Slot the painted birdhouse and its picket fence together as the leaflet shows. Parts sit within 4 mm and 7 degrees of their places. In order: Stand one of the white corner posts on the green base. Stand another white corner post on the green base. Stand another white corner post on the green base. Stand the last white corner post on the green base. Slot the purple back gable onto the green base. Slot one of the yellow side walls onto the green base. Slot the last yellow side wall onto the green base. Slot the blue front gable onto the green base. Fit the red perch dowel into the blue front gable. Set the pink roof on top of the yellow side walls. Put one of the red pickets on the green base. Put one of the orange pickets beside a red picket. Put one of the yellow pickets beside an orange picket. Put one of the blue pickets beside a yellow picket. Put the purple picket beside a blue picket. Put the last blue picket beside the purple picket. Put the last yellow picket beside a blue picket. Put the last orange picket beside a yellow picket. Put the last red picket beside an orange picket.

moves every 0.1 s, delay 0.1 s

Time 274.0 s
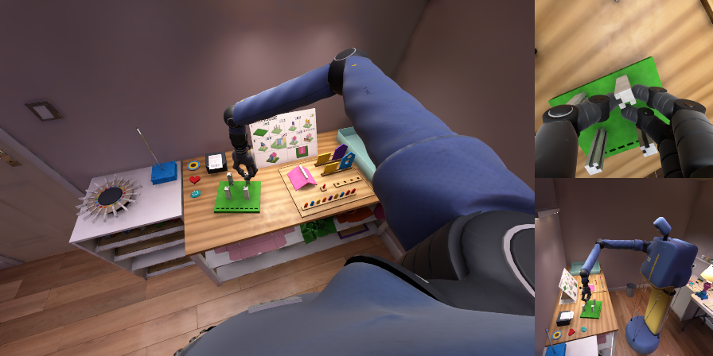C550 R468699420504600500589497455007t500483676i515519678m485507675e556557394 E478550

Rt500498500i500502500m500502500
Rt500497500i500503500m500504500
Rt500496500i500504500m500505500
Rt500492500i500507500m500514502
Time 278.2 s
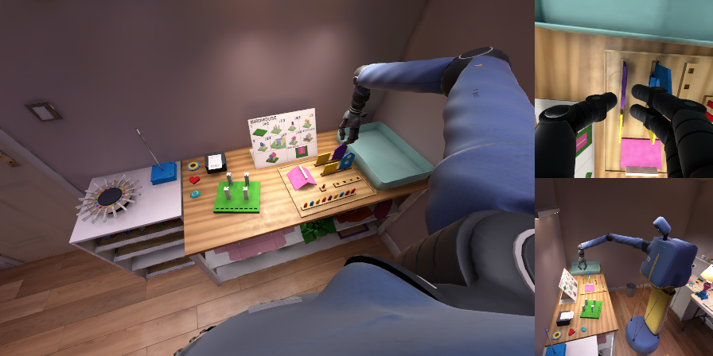C550 R610681473501600500531499405018t500479676i515519678m485520678e624550372 E478550

hold
R498498498
R498498498
hold
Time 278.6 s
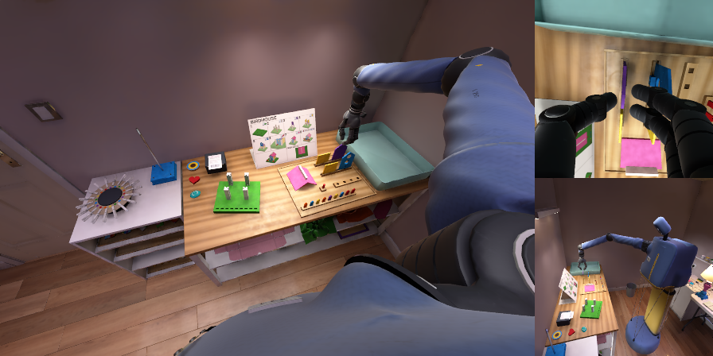C550 R609681473501600500531499405018t500479676i515519678m485520678e624550372 E478550

hold
R500505498501501500500
R500513498
R500516498
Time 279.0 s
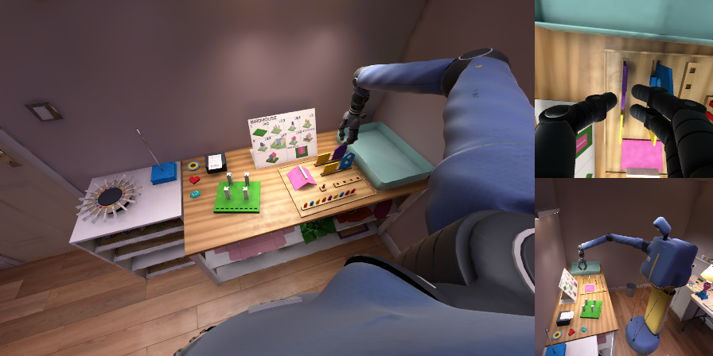C550 R610683473501600500530500405018t500479676i515519678m485520678e624551372 E478550

R499516499
R499515499
R499512498501501501500
R500507497
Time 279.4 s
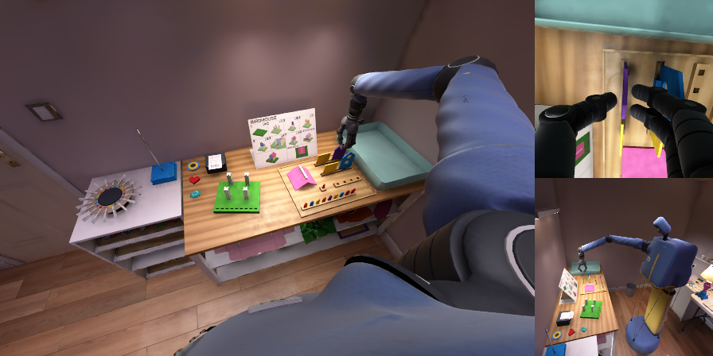C550 R609691473501600500530500405018t500479676i515519678m485520678e622555373 E478550

hold
hold
Rt500504500i500496500m500497500
Rm500496500
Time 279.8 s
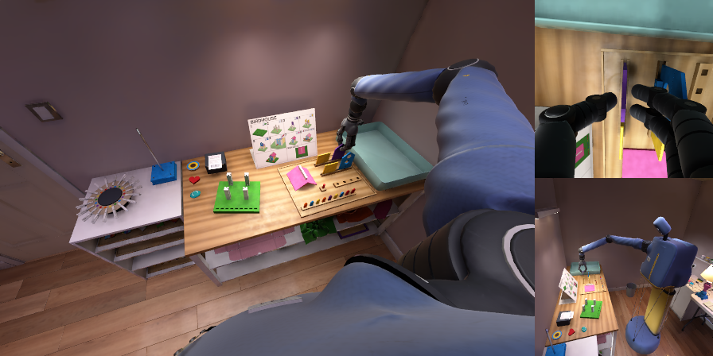C550 R610692473500600501530501404018t500479676i515519678m485520678e622556373 E478550

Rt500505500i500495500m500496500
Rt500504500i500495500m500496500
Rt500504500i500495500m500496500
Rt500504500i500495500m500496500
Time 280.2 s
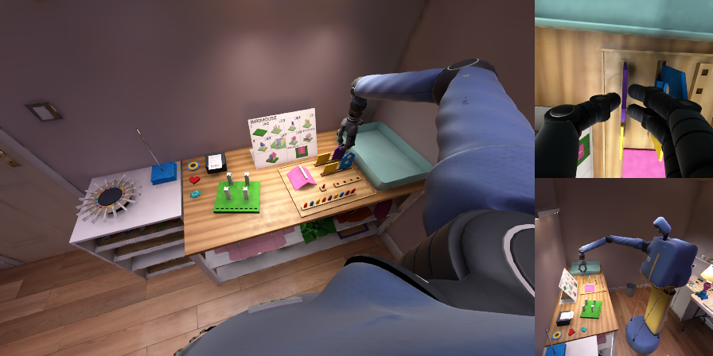C550 R610692473500600501530501404007t500485676i515514678m485515678e622556372 E478550

Rt500504500i500495500m500496500
Rt500499500i500499500m500495500
Rt500505498i500496498m500497499
Rt500510495i500493496m500494497
Rt500516493i500490495m500491495
